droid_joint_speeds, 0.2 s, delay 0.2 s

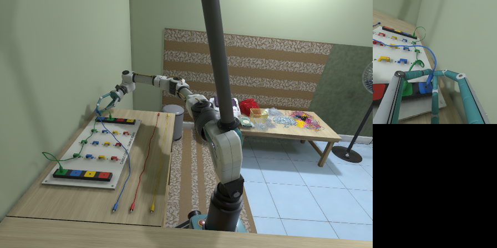R joints 91 87 -73 60 161 -76 10, 639 -589 81, 64 70 -31, 71 -70 -10, 3, tips 0 -15 199, 2 0 199, -5 4 199. Torso joints 137. Base. Camera 466 718 732, -25 -83 -49, -97 24 8

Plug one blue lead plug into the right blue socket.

[-0.05, -0.02, -0.01, 0.00, 0.04, 0.04, -0.05, 0.97, 0.000, 0.000, 0.000, 0.000, 0.000, 0.000, 0.000, 0.000, 0.000, 0.000, 0.000, 0.000, 0.00]
